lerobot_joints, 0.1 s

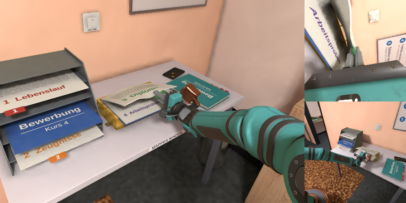R joints 37 14 113 -45 -47 125, 809 -413 132, 100 -10 1, -1 0 100, 3. Base. Camera 270 199 641, 56 -61 -56, -70 -71 8
{"j1.pos": 36.6, "j2.pos": 13.9, "j3.pos": 112.9, "j4.pos": -44.7, "j5.pos": -47.1, "j6.pos": 124.5, "grip.pos": 3, "forward.pos": 0.0, "left.pos": 0.0, "turn_left.pos": 0.0}

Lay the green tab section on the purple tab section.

{"j1.pos": 37.0, "j2.pos": 15.0, "j3.pos": 115.4, "j4.pos": -43.1, "j5.pos": -49.9, "j6.pos": 121.6, "grip.pos": 0, "forward.pos": 0.0, "left.pos": 0.0, "turn_left.pos": 0.0}
